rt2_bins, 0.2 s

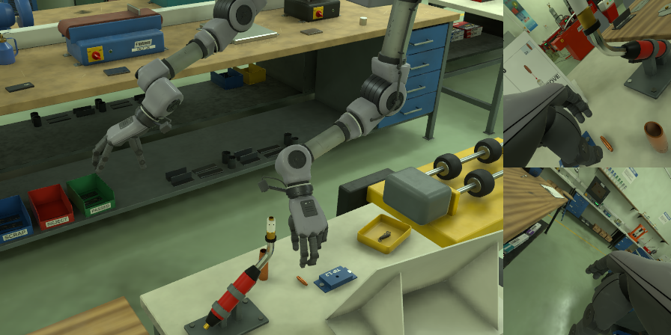R 705 -47 964, 14 -7 -99, 98 -15 15, 96, tips 15 -12 123, 26 105 124, 5 106 125, -16 106 122, -40 102 103. L 401 364 850, 0 0 -100, -18 -98 0, 48, tips 15 -15 125, 23 -79 126, 5 -77 125, -11 -40 66, -27 -37 59. Camera 1009 1249 1685, -41 -77 -49, -88 47 0

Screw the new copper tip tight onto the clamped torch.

0 128 128 128 128 128 128 0 128 128 128 128 128 128 128 128 128 128 128 128 128 128 128 128 128 128 128 128 128 96 128 142 128 130 114 127 128 149 105 128 128 128 128 128 128
